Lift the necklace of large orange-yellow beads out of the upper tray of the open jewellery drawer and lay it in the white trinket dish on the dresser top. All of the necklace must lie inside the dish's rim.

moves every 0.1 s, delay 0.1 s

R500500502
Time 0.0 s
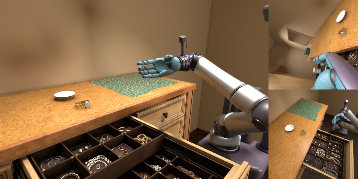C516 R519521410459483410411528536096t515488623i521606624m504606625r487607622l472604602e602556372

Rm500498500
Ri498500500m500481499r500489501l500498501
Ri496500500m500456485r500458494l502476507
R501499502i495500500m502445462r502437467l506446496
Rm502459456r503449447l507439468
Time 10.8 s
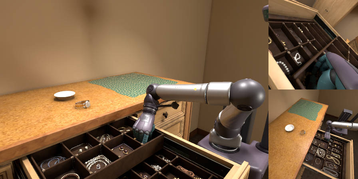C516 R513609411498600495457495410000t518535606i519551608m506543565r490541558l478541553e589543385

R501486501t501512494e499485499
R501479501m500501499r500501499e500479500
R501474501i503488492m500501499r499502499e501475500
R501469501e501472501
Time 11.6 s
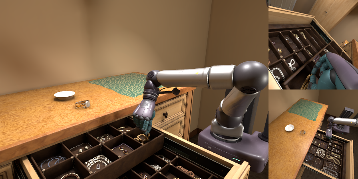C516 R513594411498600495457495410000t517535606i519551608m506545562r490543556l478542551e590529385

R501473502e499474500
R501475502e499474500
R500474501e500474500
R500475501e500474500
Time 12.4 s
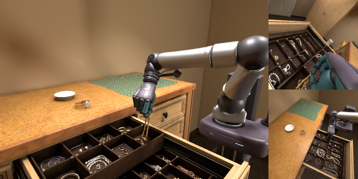C516 R513575411498600495457495410000t517535606i519551608m506545562r490543556l478542551e590511385

R501474501e499475500
R500474502e499474500
R500474502e499474500
R500473502e500474500
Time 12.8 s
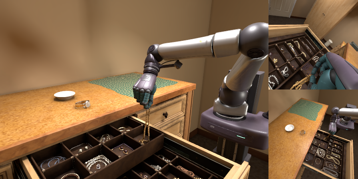C516 R513566411498600495457495410000t517535606i519551608m506545562r490543556l478542551e590502385

R501474501e500475500
R501474501e500475500
R501475501e500475500
R500474501e500475500
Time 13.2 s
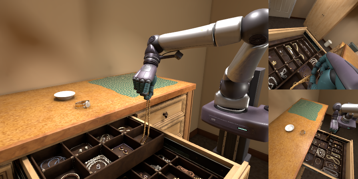C516 R513557411498600495457495410000t517535606i519551608m506545562r490543556l478542551e590493385

R500474501e500475500
R501476501e499476500
R501481502e498477499
R501487502e497483499
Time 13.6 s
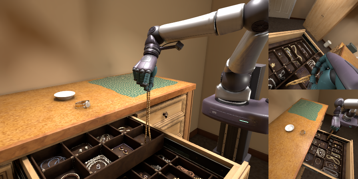C516 R513549411498600495457495410000t517535606i519551608m506545562r490543556l478542551e590484385

Re498490499
hold
R501498501
hold
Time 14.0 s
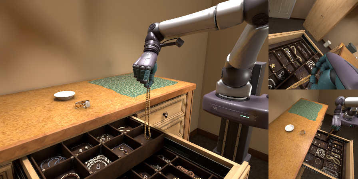C516 R513546411498600495457495410000t517535606i519551608m506545562r490543556l478542551e589480385

hold
hold
hold
hold
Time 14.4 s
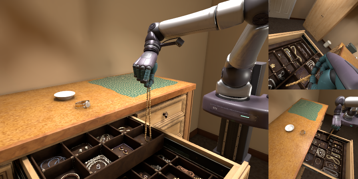C516 R513546411498600495457495410000t517535606i519551608m506545562r490543556l478542551e589480385

hold
hold
hold
hold
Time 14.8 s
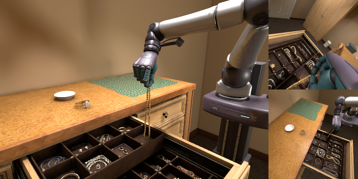C516 R513546411498600495457495410000t517535606i519551608m506545562r490543556l478542551e589480385

hold
hold
R500497501
R500493502500501501500
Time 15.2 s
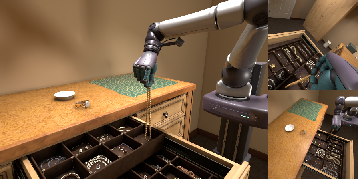C516 R513546411498600495457495410000t517535606i519551608m506545562r490543556l478542551e589480385

R499487502499503501500
R498482504499505502500
R495475506498507502500
R491469508498508503500
